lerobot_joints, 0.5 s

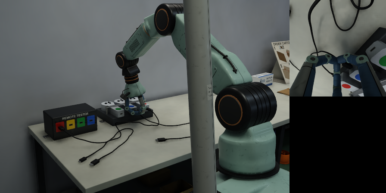R joints 2 42 76 -12 60 8, 555 -65 51, -11 -18 -98, 99 -6 -10, 0, tips 0 -6 133, 7 1 134, -6 1 133. Torso joints 258. Base. Camera -528 681 525, 78 -56 -29, -58 -82 1
{"j1.pos": 1.7, "j2.pos": 42.0, "j3.pos": 75.6, "j4.pos": -12.1, "j5.pos": 60.5, "j6.pos": 7.5, "grip.pos": 0, "thumb_x.pos": 0.0, "thumb_y.pos": -6.5, "thumb_z.pos": 132.6, "index_x.pos": 6.7, "index_y.pos": 1.4, "index_z.pos": 133.6, "middle_x.pos": -6.3, "middle_y.pos": 1.1, "middle_z.pos": 133.1, "t1.pos": 258.2, "forward.pos": 0.0, "left.pos": 0.0, "turn_left.pos": 0.0}

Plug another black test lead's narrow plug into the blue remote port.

{"j1.pos": 1.7, "j2.pos": 42.7, "j3.pos": 73.9, "j4.pos": -12.1, "j5.pos": 61.3, "j6.pos": 7.4, "grip.pos": 22, "thumb_x.pos": 0.0, "thumb_y.pos": 16.7, "thumb_z.pos": 109.2, "index_x.pos": -24.0, "index_y.pos": -13.7, "index_z.pos": 94.6, "middle_x.pos": 23.8, "middle_y.pos": -14.0, "middle_z.pos": 95.1, "t1.pos": 258.3, "forward.pos": 0.0, "left.pos": 0.0, "turn_left.pos": 0.0}
